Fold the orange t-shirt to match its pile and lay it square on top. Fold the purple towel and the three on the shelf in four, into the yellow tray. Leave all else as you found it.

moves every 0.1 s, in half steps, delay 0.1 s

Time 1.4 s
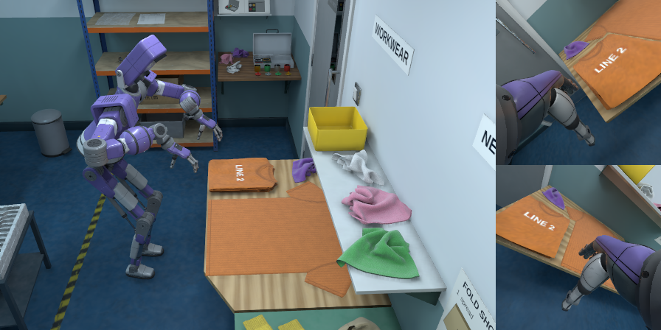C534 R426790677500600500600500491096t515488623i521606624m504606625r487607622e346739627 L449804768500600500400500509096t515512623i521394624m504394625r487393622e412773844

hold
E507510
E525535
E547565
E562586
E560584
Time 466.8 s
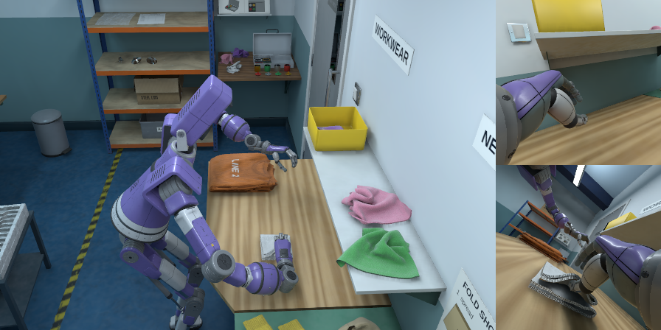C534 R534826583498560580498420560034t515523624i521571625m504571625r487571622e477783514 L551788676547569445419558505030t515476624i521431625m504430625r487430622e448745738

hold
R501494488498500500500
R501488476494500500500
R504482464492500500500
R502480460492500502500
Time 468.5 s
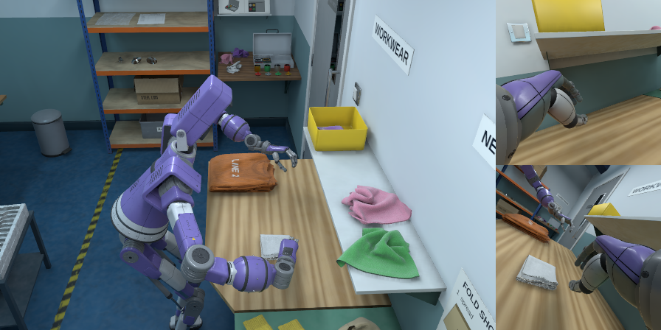C534 R540803551515580558520440577034t515523624i521571625m504571625r487571622e462758494 L551788676547569445419558505030t515476624i521431625m504430625r487430622e449745738

R507484488496504500500
R502494496498502500500
hold
hold
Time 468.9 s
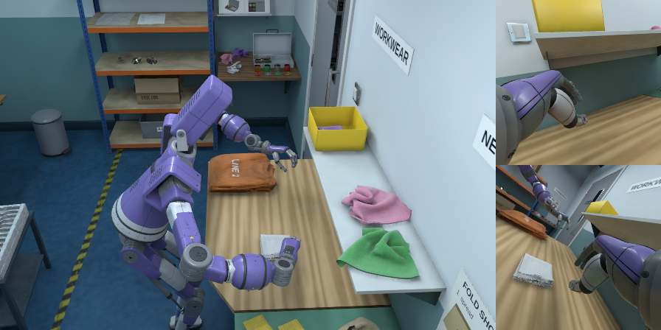C534 R541799548517582555524443578034t515523624i521571625m504571625r487571622e460756493 L551788676547569445419558505030t515476624i521431625m504430625r487430622e448745738

hold
L498502492500502502500
L491506474502510504500
L480514449506520508500
L470524424509530512500
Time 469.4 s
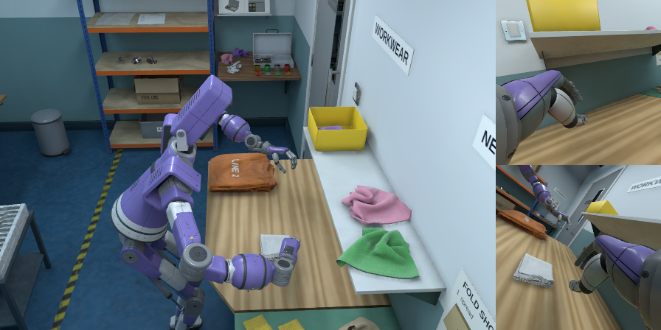C534 R541800548517582555524443578034t515523624i521571625m504571625r487571622e460756493 L549789672543571444418557509030t515476624i521431625m504430625r487430622e449745738

L456532406515538515500
L445540399521544519500e539516488
L435546397527546521500e547520482
L432552407535542520500e551520478
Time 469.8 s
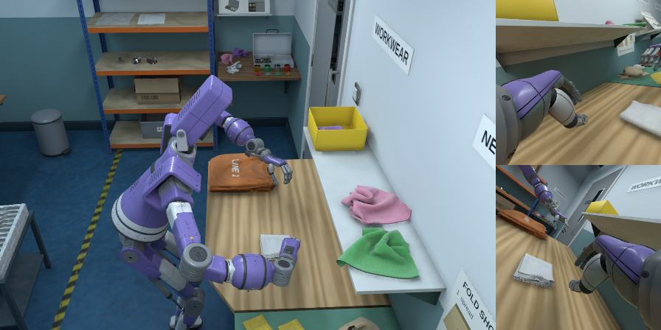C534 R541800548517582555524443578034t515523624i521571625m504571625r487571622e460756493 L539797653518581445419544538030t515476624i521431625m504430625r487430622e456747736

L434552417541538516500e557520473
L445552433548528510500e557526471
L462544450550518502500e558530465
L484532461546504494500e554534462
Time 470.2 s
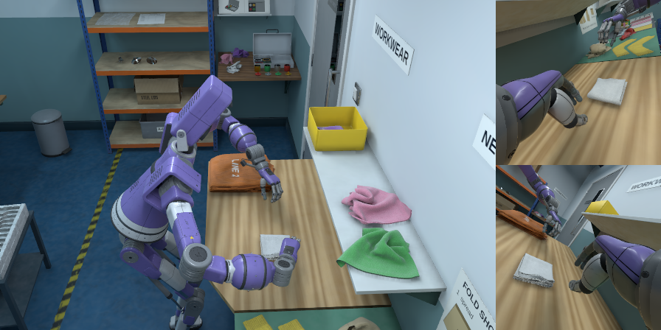C534 R541800548517582555524443578034t515523624i521571625m504571625r487571622e460756493 L526807639499594466427523564030t515476624i521431625m504430625r487430622e467752731

L507516472539490486500e548538460
L525506477529476481500e542544458
L537492482517464477500e534548460
L541482484505456474500e526550459
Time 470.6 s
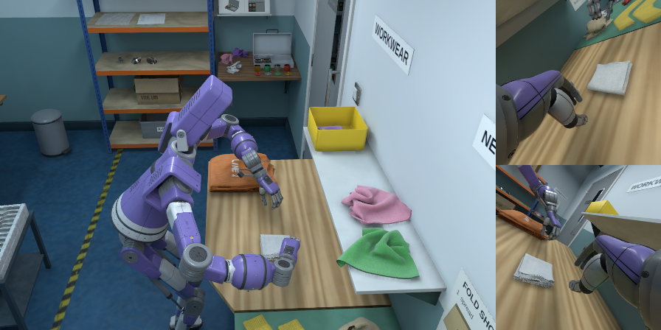C534 R541799548517582555524443578034t515523624i521571625m504571625r487571622e460756493 L528812633509599495423510563030t515476624i521431625m504430625r487430622e477760723

L541474488497452474500e520550461
L539466490489454473500e514546463
L532464494485458475500
L524466497485462477500
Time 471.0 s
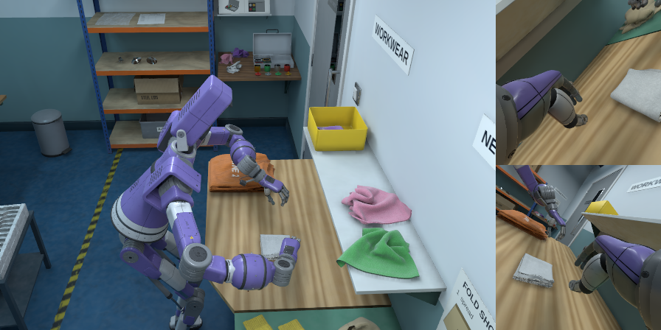C534 R541800548517582555524443578034t515523624i521571625m504571625r487571622e460756493 L537805631528596497410527534030t515476624i521431625m504430625r487430622e481770715

L518472501487470481500
L512478501489478487500
L506490500492488494500
L502496500
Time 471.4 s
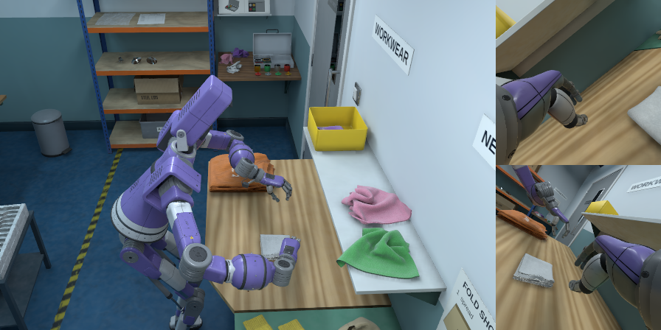C534 R541800548517582555524443578034t515523624i521571625m504571625r487571622e460756493 L540800631539592495409540512030t515476624i521431625m504430625r487430622e483775710

hold
hold
hold
L493502486502498500500t500506500i500493500m500494500r501494500
L485506469
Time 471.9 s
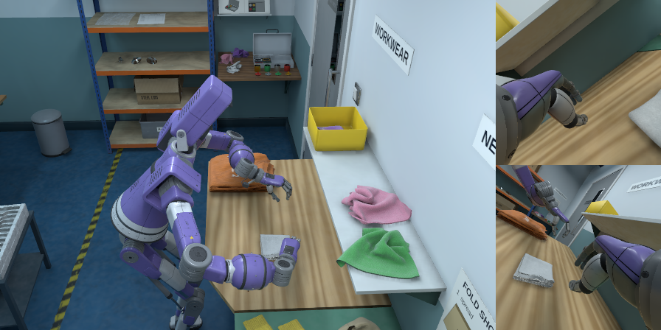C534 R541800548517582555524443578034t515523624i521571625m504571625r487571622e460756493 L541800631540591495409540511030t515476624i521431625m504430625r487430622e483775710

L480512455500496504500
L476516451500496504500
L473520443502496504500t500501500
L471526437502494506500
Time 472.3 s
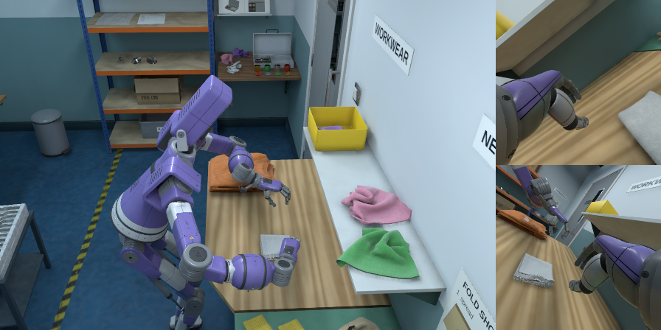C534 R541800548517582555524443578034t515523624i521571625m504571625r487571622e460756493 L537802623538592496408539509042t515481624i521424625m504424625r488424622e486780702

L469532434500494506500
L467538436500494506500e511530428
L469540440502494506500
L471542443502494506500
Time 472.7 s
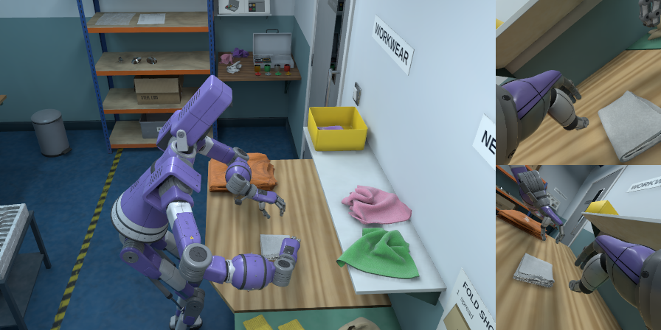C534 R541800548517582555524443578034t515523624i521571625m504571625r487571622e460756493 L530808610535594498406535506043t515482624i521424625m504424625r488424622e489787687

L470546447500494506500
L474546453500494504500
L478546461500494504500
L481544469500494502500e490516465
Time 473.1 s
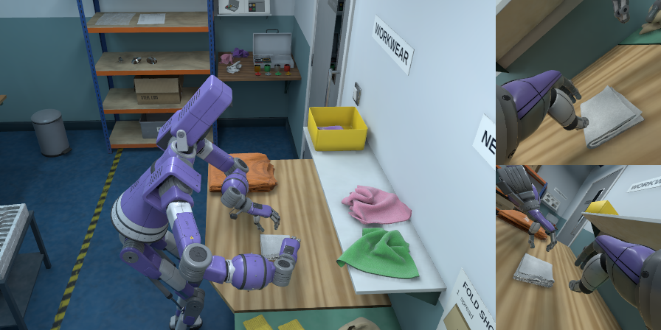C534 R541800548517582555524443578034t515523624i521571625m504571625r487571622e460756493 L524817599531595500405531501043t515482624i521424625m504424625r488424622e488794674

L483540475500496502500
L489532481
L492520490500498502500
hold
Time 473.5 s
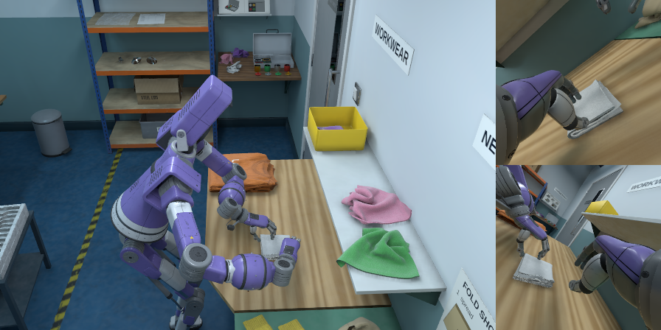C534 R541800548517582555524443578034t515523624i521571625m504571625r487571622e460756493 L521826593530595501405530498043t515482624i521424625m504424625r488424622e486797668

hold
hold
L502516500
L502534500
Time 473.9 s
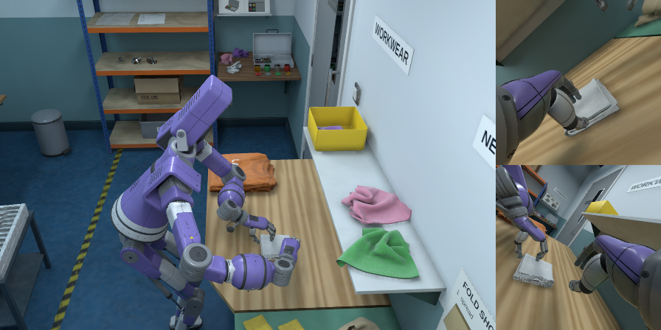C534 R541800548517582555524443578034t515523624i521571625m504571625r487571622e460756493 L520827593529596501404529498043t515482624i521424625m504424625r488424622e485797667

L502542502
L500540500
L500526500
hold
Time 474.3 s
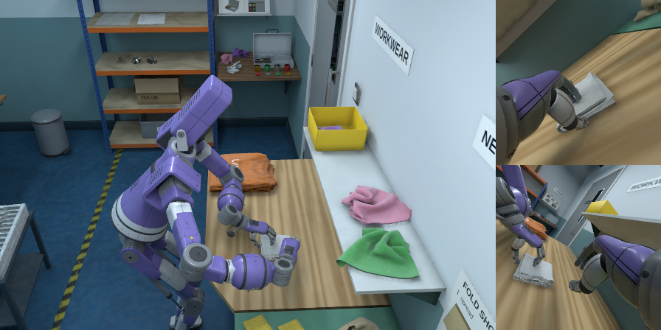C534 R541800548517582555524443578034t515523624i521571625m504571625r487571622e460756493 L521834593529596501404529498043t515482624i521424625m504424625r488424622e483800668

hold
Lt500502501
Lt500499501i500502501m500503500r500503500
Lt500497501i500504501m500505500r500506500
Lt500496500i500505500m500505500
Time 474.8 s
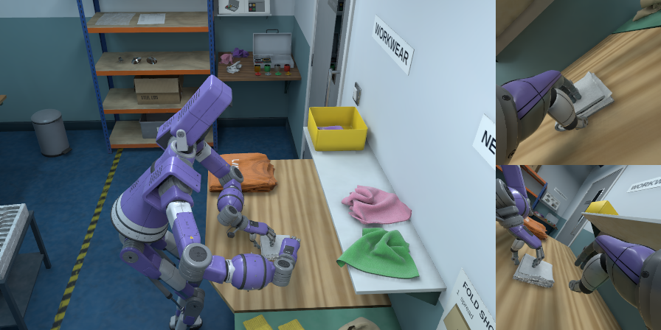C534 R541800548517582555524443578034t515523624i521571625m504571625r487571622e460756493 L521834593529596501404529498041t515480624i521424625m504425625r488424622e482800668

Lt500496500i500506500m500505500r500506500
Lt500496500i500506500m500505500r500506500
Lt500496500i500506500m500506500r500506500
Lt500496500i500507500m500506500r500506500
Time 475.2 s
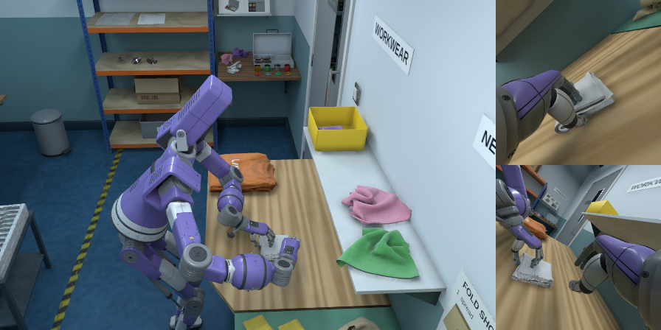C534 R541800548517582555524443578034t515523624i521571625m504571625r487571622e460756493 L521835593529596501404529498031t515476624i521430626m504431626r488432622e482800668

Lt500496500i500507500m500506500r500506499
Lt500496500i500507499m500506499r500506499
Lt500496500i500508499m500506499r500506500
Lt500496500i500508499m500506500
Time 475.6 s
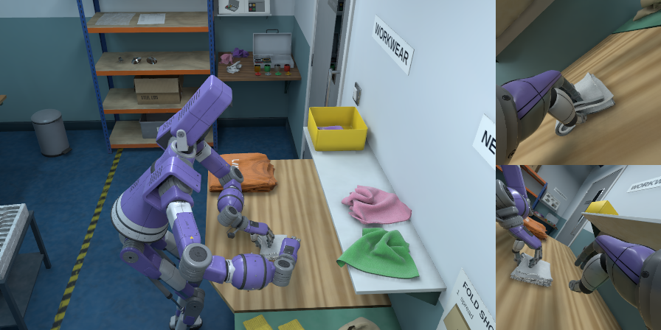C534 R541800548517582555524443578034t515523624i521571625m504571625r487571622e460756493 L521835593530596501404530498020t515472624i521436626m504437626r488439622e482800668

Lt500495500r500505500
Lt500495500i500508499m500506500r500506499
Lt500494500i500503499m500507499r500506499
Lt500493499m501507499r500506500
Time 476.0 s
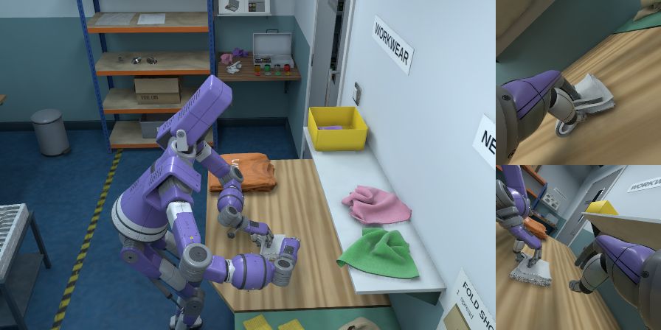C534 R541800548517582555524443578034t515523624i521571625m504571625r487571622e460756493 L521835593530595501405530498014t515470625i521441626m503441626r488444622e482800668

Lt501489497i500509498m501505498
Lt503473490i499518494m501509495r500504499
Lt505461481i498526489m501513493
Lt505459478i498527487m501515493
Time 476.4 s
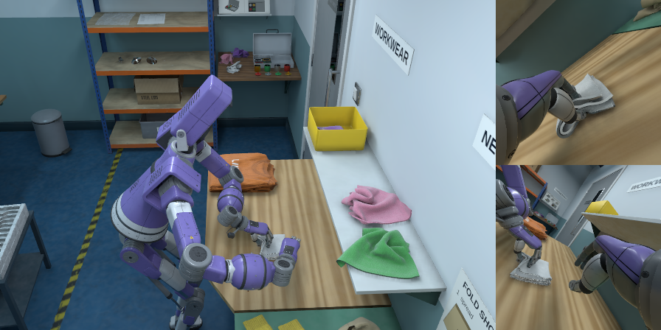C534 R541800548517582555524443578034t515523624i521571625m504571625r487571622e460756493 L521835593530595501405530498008t515466625i521443626m504443626r487448623e482800668

Lm501514493
L498508500r500503499
Lt505461479i498527487m500515493
hold
Lt505461478i498528486r501504499
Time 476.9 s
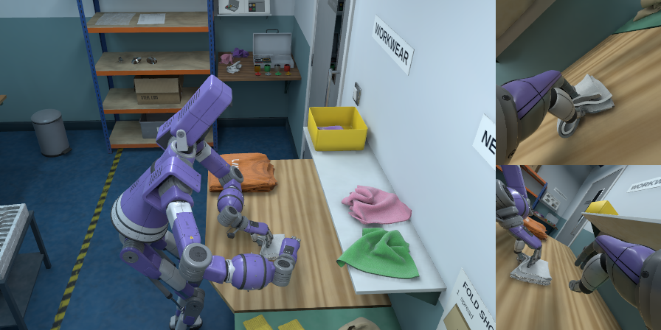C534 R541800548517582555524443578034t515523624i521571625m504571625r487571622e460756493 L521835593530595501405530498004t516463624i521444626m505444626r487449622e482800668

Lm501516492
L498510502
Lt505460478i498529486
hold
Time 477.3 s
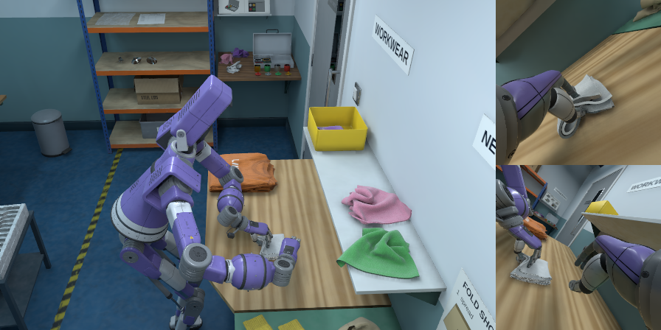C534 R541800548517582555524443578034t515523624i521571625m504571625r487571622e460756493 L521835593530595501405530498003t515463624i521444626m500446626r487451622e482800668

L500510502
Li498529486e504498502
hold
L498512502
Lt506459477
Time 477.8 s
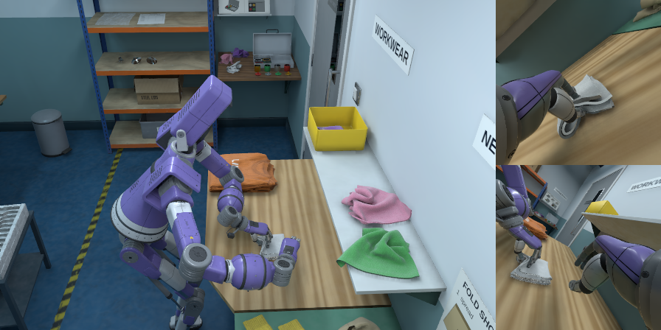C534 R541800548517582555524443578034t515523624i521571625m504571625r487571622e460756493 L521835593530595501405530498003t515463624i521444627m501446626r487451622e483799668

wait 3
Lm504515493
L500502502500500498500
L502492502500500496500i498529486
L504478502500500492500
L506464502501498488500
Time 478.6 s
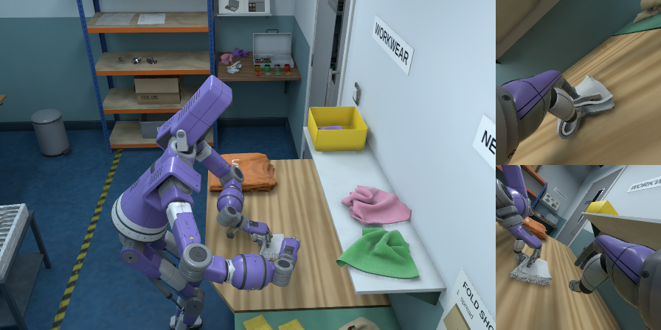C534 R541800548517582555524443578034t515523624i521571625m504571625r487571622e460756493 L521834593532595501405532498003t515463624i521445627m501447626r488452622e483799668

L506460500501498486500t506458477i497530485r500501500
L506460498501500486500e514486495
L506464500501500488500m504515492e514486497
L506472500500498492500t505458477e510490496
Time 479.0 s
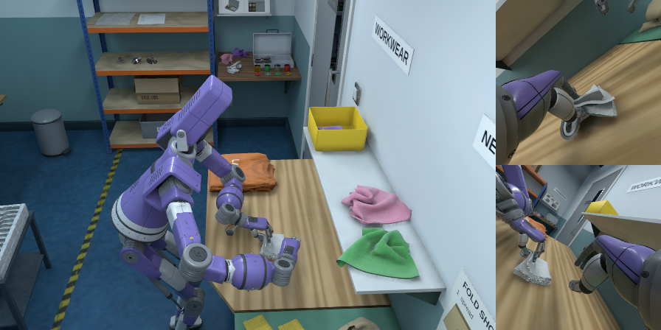C534 R541799548517582555524443578034t515523624i521571625m504571625r487571622e460756493 L523826593540592501409540498002t516463624i522445627m501447626r487452622e485798667

L502484500500498496500
L500494500500500498500
hold
hold
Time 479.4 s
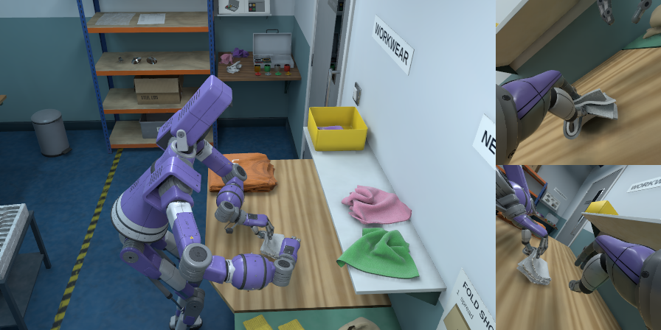C534 R541800548517582555524443578034t515523624i521571625m504571625r487571622e460756493 L523822593544590502410544497003t518463624i523444627m509446627r488452622e486796667

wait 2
Lr501492500
hold
Lr501492500
Lr500492499
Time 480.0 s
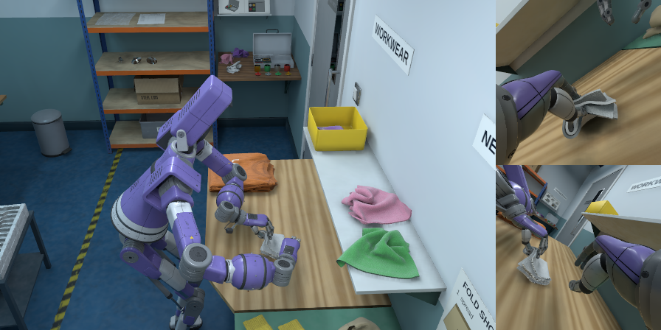C534 R541800548517582555524443578034t515523624i521571625m504571625r487571622e460756493 L523822593544590502410544497003t518463624i523444627m509446627r488447622e486796667

Lr500492499
Lr500491500
Lr500489501
Lr499488501
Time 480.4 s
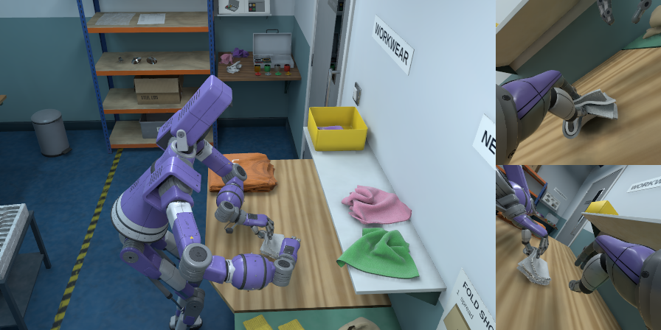C534 R541800548517582555524443578034t515523624i521571625m504571625r487571622e460756493 L523822593544590502410544497003t518463625i523444627m509446627r488437621e486796667

Lr499489500
Lr499492500
hold
hold
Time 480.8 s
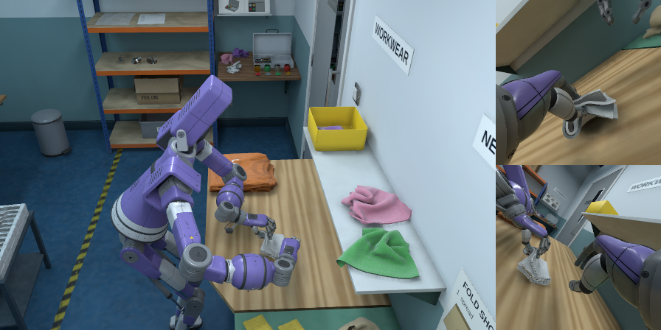C534 R541800548517582555524443578034t515523624i521571625m504571625r487571622e460756493 L523822593544590502410544497003t518463625i523444627m509446627r487423622e486796667

hold
L506490498
L514478499500500498500
L518468499
L520464499500500498500
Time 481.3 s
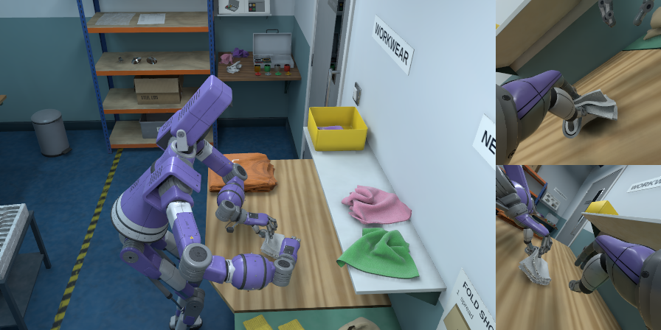C534 R541800548517582555524443578034t515523624i521571625m504571625r487571622e460756493 L525820593544590502410544497003t518463625i523444627m509446627r487422622e487796667

L524456499500498498500
L526452499500498496500e522476493
L528446499e526472493
L528442499500498496500e524470493
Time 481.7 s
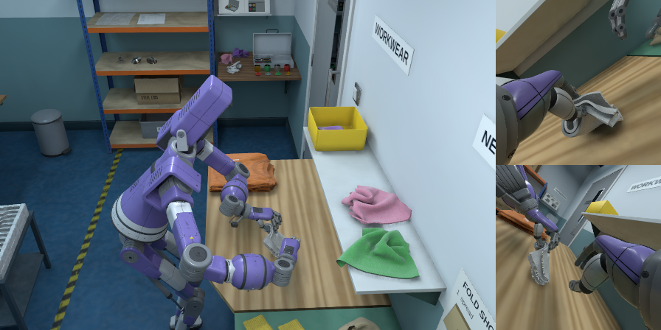C534 R541800548517582555524443578034t515523624i521571625m504571625r487571622e460756493 L530811593546589502411546496003t518463625i523444627m509446627r487422622e490792666

L526438499e522472491
L524434501e522470491
L522432503e522470493
L522434505e520468495
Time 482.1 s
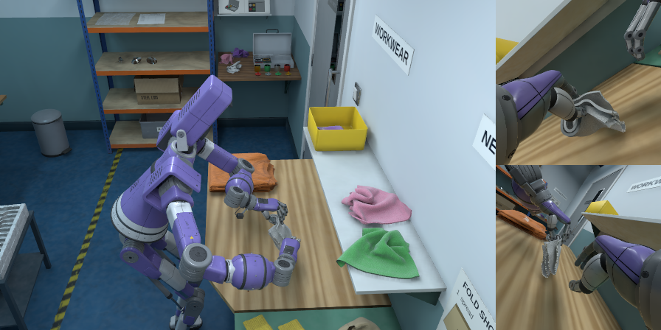C534 R541800548517582555524443578034t515523624i521571625m504571625r487571622e460756493 L535799593547588503412547496003t518463625i523444627m509446627r487422622e495786664

L520434505e520468493
L518436505e520468493
L516438505
L514442505
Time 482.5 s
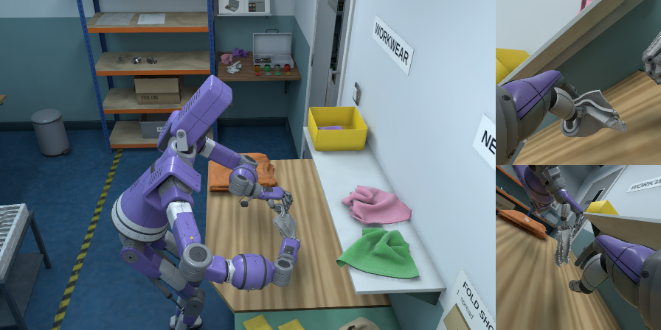C534 R541800548517582555524443578034t515523624i521571625m504571625r487571622e460756493 L539785594547588503412547496003t518463625i523444627m509446627r487422622e500779663

L510450506
L510454506
L508462504
L506468504
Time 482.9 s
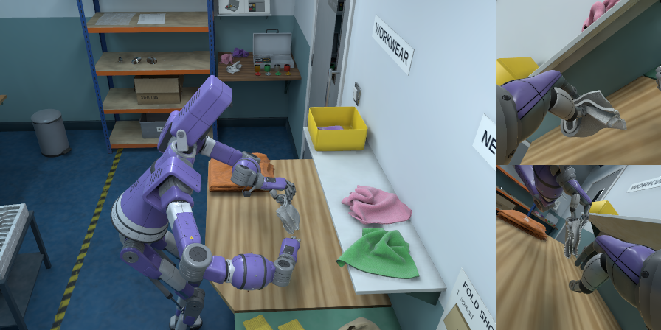C534 R541800548517582555524443578034t515523624i521571625m504571625r487571622e460756493 L542774595547588503412547496003t518463625i523444627m509446627r487422622e502774661

L502482502
hold
hold
hold
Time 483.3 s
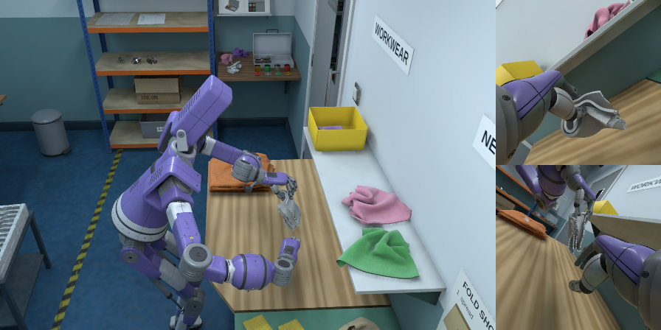C534 R541800548517582555524443578034t515523624i521571625m504571625r487571622e460756493 L542770595547588503412547496003t518463625i523444627m509446627r487422622e503772661

hold
hold
hold
hold
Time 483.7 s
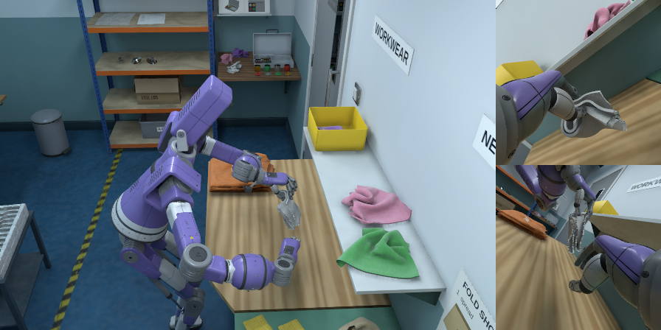C534 R541800548517582555524443578034t515523624i521571625m504571625r487571622e460756493 L542770595547588503412547496003t518463625i523444627m509446627r487422622e503772661

hold
hold
hold
hold
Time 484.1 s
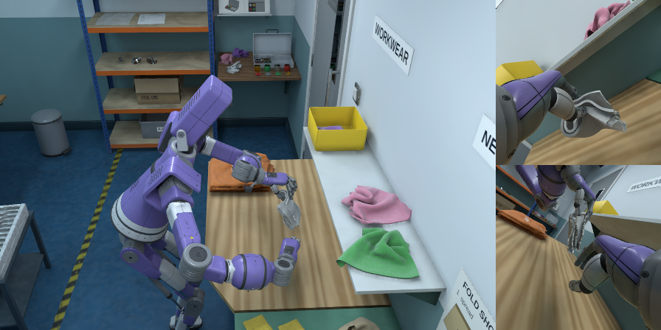C534 R541800548517582555524443578034t515523624i521571625m504571625r487571622e460756493 L542770595547588503412547496003t518463625i523444627m509446627r487422622e503772661

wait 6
L500488506500502498500
L501476512500504498500e507484514
L503468516500506498500
L503466518500506498500
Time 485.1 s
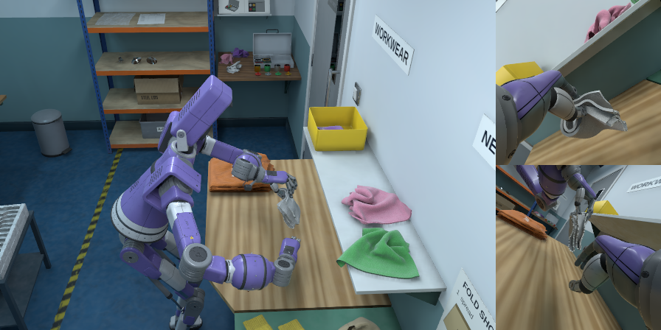C534 R541800548517582555524443578034t515523624i521571625m504571625r487571622e460756493 L542768596548588502412548496003t518463625i523444627m509446627r487422622e504771662

L503462520500506498500
L505456522500506498500
L505454526500506498500e507474524
L505452526500508498500e508462534
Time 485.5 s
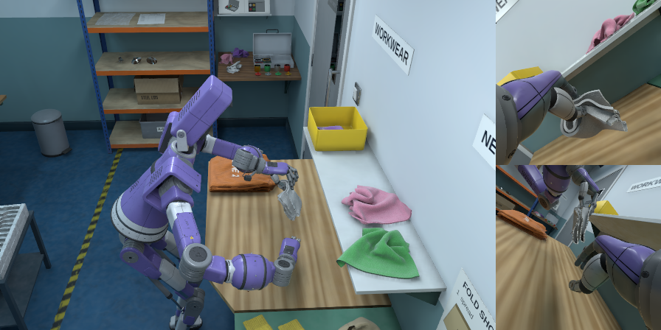C534 R541800548517582555524443578034t515523624i521571625m504571625r487571622e460756493 L543760601549587500413549501003t518463625i523444627m509446627r487422622e505767666

L507448528500508496500e510446545
L507442530500508496500e511436555
L506440534500510496500e504446546
L506438534498510498500e500464540
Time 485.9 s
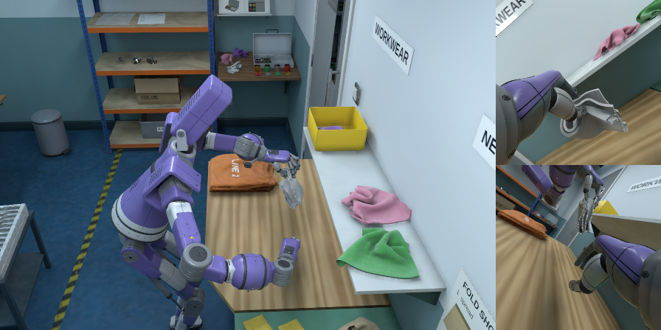C534 R541800548517582555524443578034t515523624i521571625m504571625r487571622e460756493 L545749606551586497414551506003t518463625i523444627m509446627r487422622e507757674

L508434536498512498500e496470538
L510436539500510496500
L510430541500506494500
L508432538500502494500
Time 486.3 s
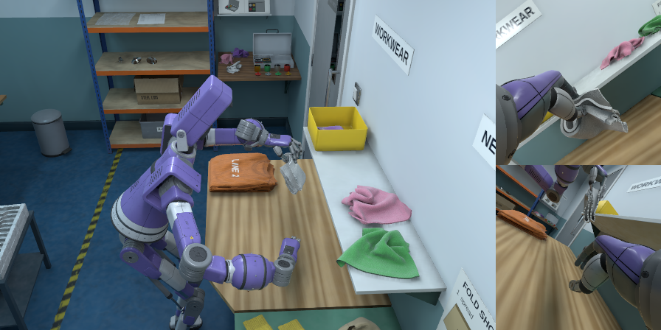C534 R541799548517582555524443578034t515523624i521571625m504571625r487571622e460756493 L546735614552585493416553512003t519463625i523444627m509446627r487422622e507750682

L508424538498500494500
L510420541498498492500
L510420543498496492500
L510418543500496492500e493450520
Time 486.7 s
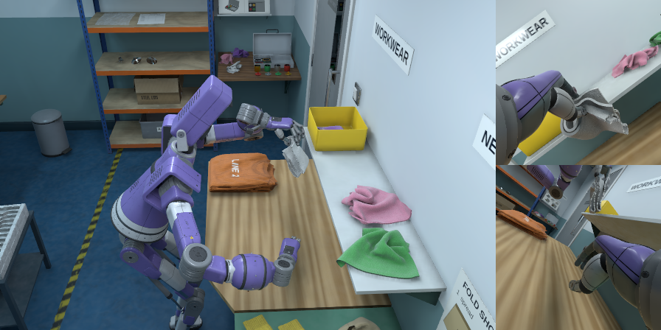C534 R541800548517582555524443578034t515523624i521571625m504571625r487571622e460756493 L548720622556583492418556512002t519463625i523444627m509446627r487422622e506743686

L510424541500496492500
L510426543498496492500
L512432543498496492500
L514436543498498492500
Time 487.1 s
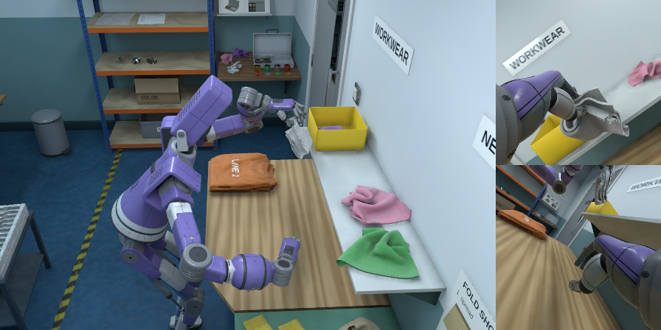C534 R541800548517582555524443578034t515523624i521571625m504571625r487571622e460756493 L551704631560580494421560509002t519462625i523444627m509446627r487422622e505733690

L516446543500498492500
L518454543500496492500
L524462543498494494500
L528468543498492494500
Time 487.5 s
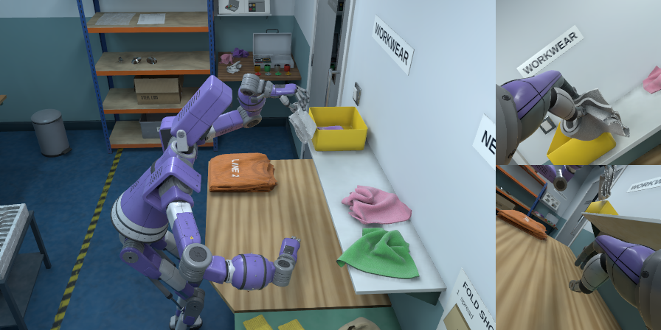C534 R541800548517582555524443578034t515523624i521571625m504571625r487571622e460756493 L554692640564577495424564508002t519462625i523444627m509446627r487422622e503728693

L534474542500490494500
L536476540500492494500
L540478538500492494500
L540480538500492494500
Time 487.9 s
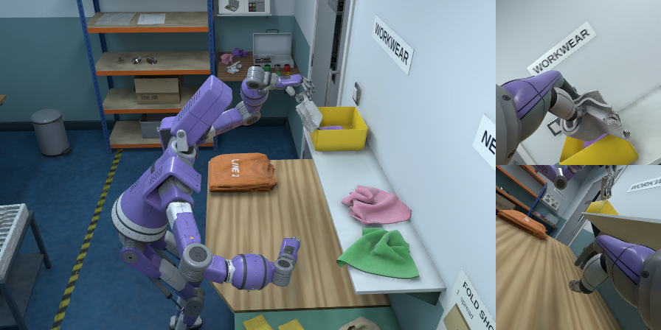C534 R541800548517582555524443578034t515523624i521571625m504571625r487571622e460756493 L560686648566575498425566504003t518462625i523444627m509446627r487422622e502726695

L542484536500492494500
L542486534500494494500
L539492530500494494500
L535492528
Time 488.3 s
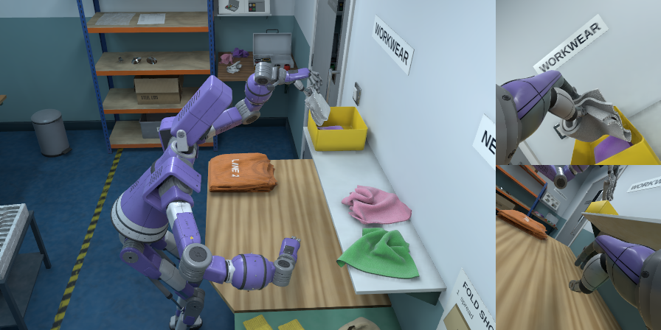C534 R541800548517582555524443578034t515523624i521571625m504571625r487571622e460756493 L570682656569572501428569500003t518462625i523444627m509446627r487422622e501725695

L531494525500496496500
L525496519498496496500
L517498513
L506500504500498498500
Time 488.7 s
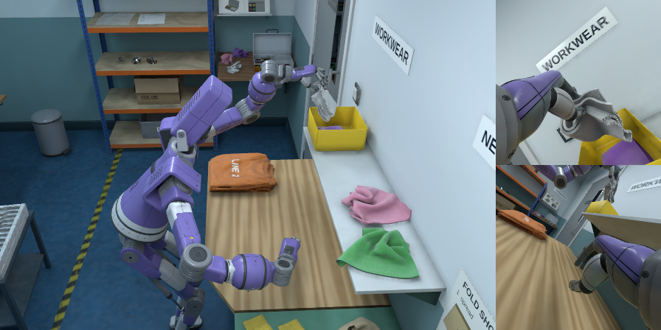C534 R541800548517582555524443578034t515523624i521571625m504571625r487571622e460756493 L576681661571571503429571497003t518462624i523444627m509446627r487422622e501725695

hold
hold
hold
hold
